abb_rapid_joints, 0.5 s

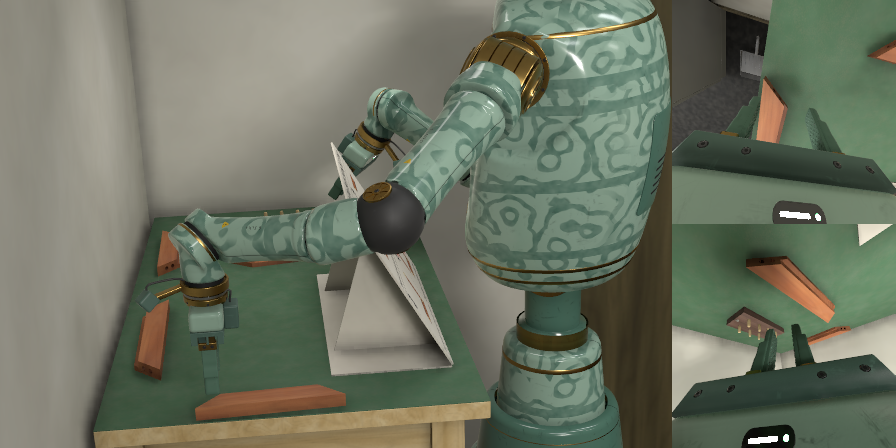R joints 12 0 -18 121 32 -118 56, 461 -148 131, 57 0 -82, 0 100 0, 22. L joints 27 65 -33 83 97 -96 -117, 407 511 55, 1 0 -100, 45 -89 0, 63. Torso joints 427. Base. Camera -298 1722 765, 36 -87 -33, -93 -36 -5
T_ROB_R: MoveAbsJ [11.9,-0.1,-18.5,121.0,31.9,-118.3,56.0], vmax, fine, tool0;
T_ROB_R: g_MoveTo 22.0;
T_ROB_L: MoveAbsJ [26.7,65.1,-33.2,83.1,96.6,-95.5,-117.2], vmax, fine, tool0;
T_ROB_L: g_MoveTo 63.4;
Set_torso [427.4];
Set_base [0.0,0.0,0.0];

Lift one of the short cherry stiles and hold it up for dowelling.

T_ROB_L: MoveAbsJ [22.1,68.9,-32.7,88.6,97.6,-92.4,-114.8], vmax, fine, tool0;
Set_base [-0.1,0.0,0.0];
